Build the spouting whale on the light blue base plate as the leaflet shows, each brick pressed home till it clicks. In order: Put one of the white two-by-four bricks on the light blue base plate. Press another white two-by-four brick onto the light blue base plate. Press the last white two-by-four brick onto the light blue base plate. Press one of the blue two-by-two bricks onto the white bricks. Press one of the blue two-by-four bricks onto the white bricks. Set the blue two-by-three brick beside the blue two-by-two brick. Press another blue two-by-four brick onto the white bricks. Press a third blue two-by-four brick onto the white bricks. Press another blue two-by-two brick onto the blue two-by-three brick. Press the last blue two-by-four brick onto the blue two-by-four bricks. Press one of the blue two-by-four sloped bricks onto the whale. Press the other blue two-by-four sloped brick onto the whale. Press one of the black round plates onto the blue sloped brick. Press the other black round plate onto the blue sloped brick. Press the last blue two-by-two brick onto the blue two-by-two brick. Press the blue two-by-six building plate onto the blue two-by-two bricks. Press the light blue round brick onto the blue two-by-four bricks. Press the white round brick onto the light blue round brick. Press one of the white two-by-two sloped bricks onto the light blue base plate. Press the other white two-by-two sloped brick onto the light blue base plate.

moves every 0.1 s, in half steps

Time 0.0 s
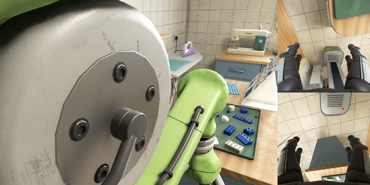C522 R529592331500600500425500567126t518426647i518574647m482574647r482426647e485557274 L499595450500600500575500433126t518574647i518426647m482426647r482574647e451547391

R498500498 L498498498
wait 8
R500498498 L498498496
Rt500506500i500494500m500494500r500506500 L490500486
R500498498500498500500t500512500i500489500m500489500r500511500 L481504473500498500500
Rt500511500i500489500m500489500r500511500 L469508459
R498498498500496500500t500509499i500490499m500490499r500510499 L461510449500498500500
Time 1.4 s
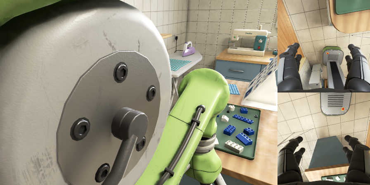C522 R529592331500600500425500566110t518437647i518563647m482563647r482437647e485557274 L495596445500600500575500434126t518574647i518426647m482426647r482574647e448551386

Rt500506500i500489500m500489500r500511500 L454512439500496500500
R498500498500496500500t500505500i500489500m500489500r500511500 L450514433500496500500
R498500498502494500500t500505500i500488500m500488500r500512500 L448528431500496502500
R498498500502494498500t500507500i500489497m500489497r500511497 L448544431498496502500
R498498500500496498500t500508500i500489492m500489492r500511492 L448546431498496502500
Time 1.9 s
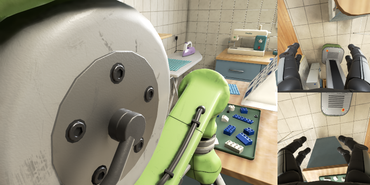C522 R529592331500600500422500562083t518447647i518546646m482546646r482454646e485557274 L482603428501600501577500437126t518574647i518426647m482426647r482574647e434560369

R500500498500496500500t500508500i500487486m500487486r500513486 L448544431498496500500
R500500498500496500500t500509497i500488487m500488487r500512487 L448542431498496500500
R498498498500496500500t500509493i500489492m500489492r500511492 L448536435498496502500
R498498498500496500500t500509490i500490497m500490497r500510497 L457506447500496502500
R500500498500496500500t500511487i500494499m500494499r500506499 L469476459
